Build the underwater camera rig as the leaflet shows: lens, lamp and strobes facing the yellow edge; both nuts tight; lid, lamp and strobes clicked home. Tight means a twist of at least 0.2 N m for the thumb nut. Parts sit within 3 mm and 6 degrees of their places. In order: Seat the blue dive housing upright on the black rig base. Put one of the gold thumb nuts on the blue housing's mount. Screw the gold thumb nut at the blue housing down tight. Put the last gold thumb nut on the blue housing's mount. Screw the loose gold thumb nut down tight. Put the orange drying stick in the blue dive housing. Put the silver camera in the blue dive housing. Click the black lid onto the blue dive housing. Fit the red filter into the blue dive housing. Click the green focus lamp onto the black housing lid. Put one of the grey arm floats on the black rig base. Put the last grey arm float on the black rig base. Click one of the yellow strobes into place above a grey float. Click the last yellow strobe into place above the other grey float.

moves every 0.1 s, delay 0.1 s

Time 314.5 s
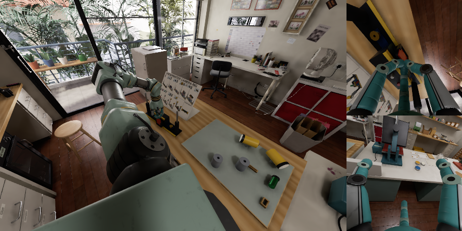C541 R612598130583529547541525412142t500418647i571541647m429541647e589520124 L471641407500600500432500426000t500507647i507496647m494496648e436546358 E566541

L499509499
hold
Li494503497m506503497
Lt500495497
hold
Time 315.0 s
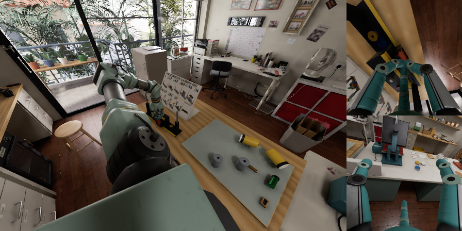C541 R612598130583529547541525412142t500418647i571541647m429541647e589520125 L471644408500600501433501426000t500507647i507496647m494496647e436547359 E566541

hold
Lt500496497i495502497m504502497
Lt500501499i500500499m499499499
Lt500507499i505497499m494496499
Lt500508500i507496500m493495500
Li507496501m493495501
Li507496502m493496502
